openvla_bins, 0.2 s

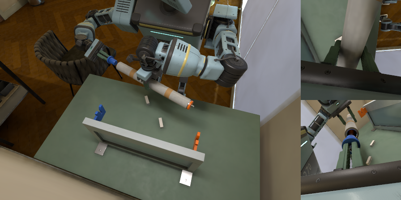R -220 -217 882, 79 51 -34, -55 83 -4, 6. L 0 -75 788, 5 53 85, 60 -70 40, 43. Base. Camera 883, -5 -53 -85

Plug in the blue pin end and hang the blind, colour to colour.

129 127 126 127 130 127 0 128 128 128 128 129 129 78 128 128 128
